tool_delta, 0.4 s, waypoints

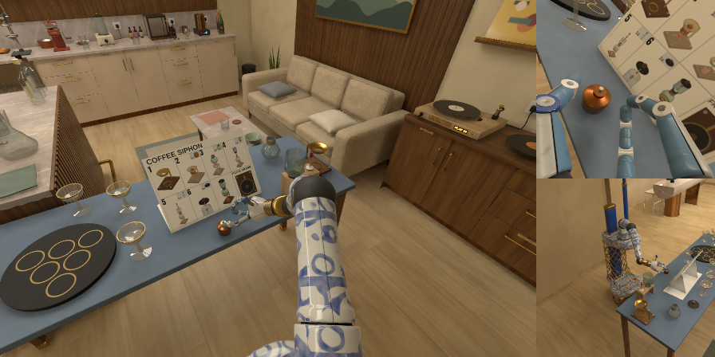R -131 720 701, -87 41 29, 32 1 95, 47, tips 0 -75 146, 8 5 147, -8 5 147. Base. Camera 1622, 0 62 78, 100 0 0

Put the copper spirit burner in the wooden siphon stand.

R462489545500500500501t500497500i500500500m500500500 B500500500
